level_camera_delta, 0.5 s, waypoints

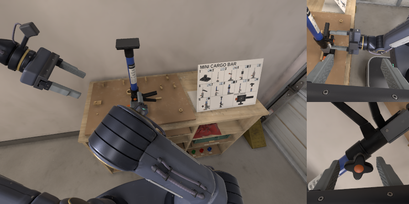R -88 513 458, -16 0 99, -56 83 -9, 64. L -235 290 323, 70 70 12, 16 0 -99, 84. Base. Camera 724, 0 76 65, 100 0 0

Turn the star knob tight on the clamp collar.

R500499500521500374500 L500500500500500500500
